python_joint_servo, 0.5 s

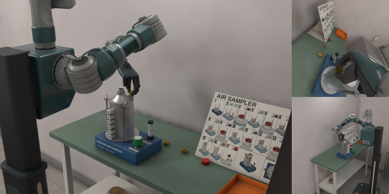R joints 110 12 -118 91 -70 104 -1, 485 -46 258, 0 0 -100, -32 -95 0, 19, tips 15 30 124, 23 63 125, 6 64 125, -10 41 57, -21 40 52. Torso joints 724. Base. Camera -692 -896 772, 78 51 -35, 55 -84 -1
arm.servo_j([1.920, 0.202, -2.057, 1.581, -1.227, 1.820, -0.023])
arm.gripper.move(0.019)
arm.move_thumb(0.015, 0.030, 0.124)
arm.move_index(0.023, 0.063, 0.125)
arm.move_middle(0.006, 0.064, 0.125)
arm.move_ring(-0.010, 0.041, 0.057)
arm.move_little(-0.021, 0.040, 0.052)
torso.move(0.724)
base.move(0.000, 0.000, 0.000)

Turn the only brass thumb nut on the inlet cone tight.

arm.servo_j([1.855, 0.293, -2.059, 1.353, -0.789, 1.744, 0.687])
arm.gripper.move(0.004)
arm.move_thumb(0.017, 0.048, 0.118)
arm.move_index(0.022, 0.056, 0.123)
arm.move_middle(0.005, 0.055, 0.121)
arm.move_ring(-0.010, 0.043, 0.056)
arm.move_little(-0.021, 0.041, 0.051)
